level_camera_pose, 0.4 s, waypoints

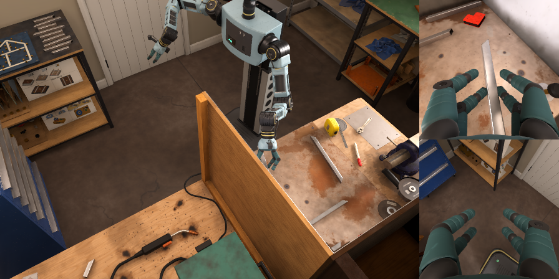R -360 1359 1576, -55 82 14, 25 0 97, 46, tips 19 -31 131, 19 31 131, -19 31 131, -19 -31 131. L 241 1346 797, 0 71 -70, -100 1 1, 34, tips 19 25 131, 19 -25 131, -19 -10 131, -19 21 136. Base. Camera 1454, -1 82 58, 100 2 0
R410840644445582514525500597046t500500500i500500500m500500500r500500500 L560836449500571430400501501034t500500500i500500500m500500500r500500500 B500500500

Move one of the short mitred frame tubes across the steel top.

R410840644445582514525500597045 L562854449490571430401500513034i500500499m500511496r500489497
